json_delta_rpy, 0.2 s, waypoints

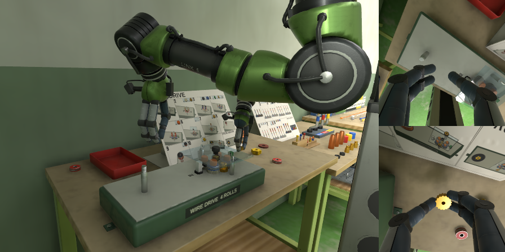R 328 -237 55, 0 -1 -100, 19 -98 1, 17, tips 0 -17 145, 12 17 146, -12 18 147. L 350 206 193, 0 0 -100, 28 -96 0, 22, tips 0 20 146, 12 -19 146, -12 -20 147. Base. Camera -65 609 360, 59 -77 -24, -79 -62 3

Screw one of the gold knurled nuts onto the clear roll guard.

{"right": {"position": {"x": -15.8, "y": 36.8, "z": 52.4}, "rotation": {"roll": 0.5, "pitch": 0.0, "yaw": 3.8}, "grip": 0.02, "thumb": {"thumb_x": 0.0, "thumb_y": 7.6, "thumb_z": -2.5}, "index": {"index_x": 0.0, "index_y": -5.1, "index_z": -1.8}, "middle": {"middle_x": 0.0, "middle_y": -7.8, "middle_z": -2.9}}, "left": {"position": {"x": -0.3, "y": 0.4, "z": 0.1}, "grip": 0.17, "thumb": {"thumb_x": 0.0, "thumb_y": -0.1, "thumb_z": 0.0}, "index": {"index_x": 0.0, "index_y": 0.4, "index_z": 0.4}, "middle": {"middle_x": 0.0, "middle_y": 0.1, "middle_z": 0.1}}}
